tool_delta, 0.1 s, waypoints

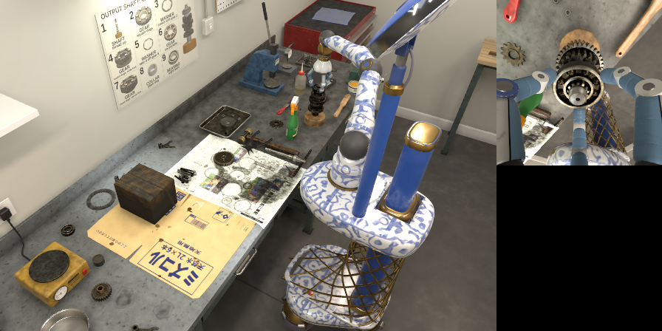R 368 1031 1789, -1 100 1, 89 2 -45, 62, tips 0 -40 146, 33 18 146, -34 20 146. Base. Camera 1248, 1 66 75, 100 -1 0

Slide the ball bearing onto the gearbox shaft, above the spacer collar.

R500500500500501500487t500501500i499499500m501499499 B500500500
